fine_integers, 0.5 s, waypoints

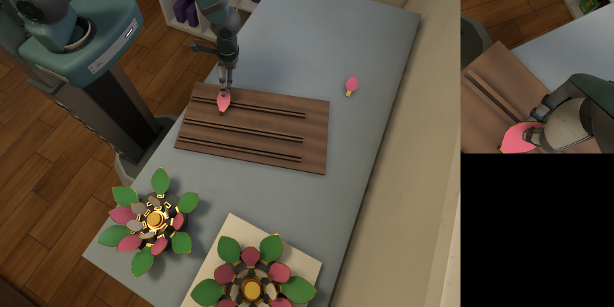R 429 151 69, 18 -58 -80, -23 77 -60, 0, tips 15 40 124, 21 54 125, 4 54 125. Base. Camera 701 -266 710, -21 32 -92, 89 46 -4
42907,15150,6928,-4202,28620,-9565,0,1514,3988,12399,2126,5437,12548,391,5432,12527,0,0,0

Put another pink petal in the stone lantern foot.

42929,15087,9749,-4202,28622,-9565,8,1607,4721,12144,2081,4969,12384,404,5155,12432,1,0,0
